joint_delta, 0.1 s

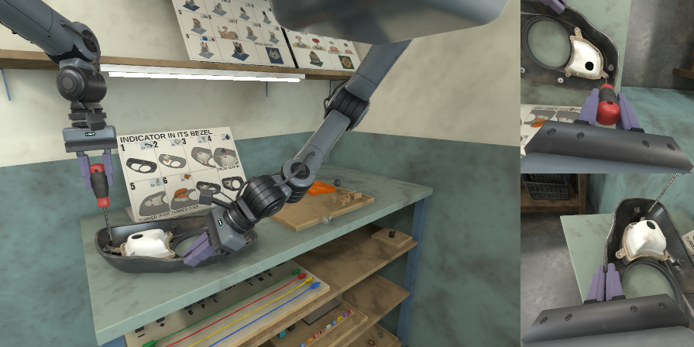R joints 40 5 -119 86 21 -42 -153, 279 197 896, 44 63 -65, 89 -22 39, 6. L joints 81 53 -100 95 -75 -5 125, 460 329 1047, -5 1 -100, 12 99 0, 32. Torso joints 620. Base. Camera -224 364 1217, 79 -55 -26, -58 -82 -2

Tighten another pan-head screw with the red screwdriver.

R500498498498503497497494 L498500503499498500518469
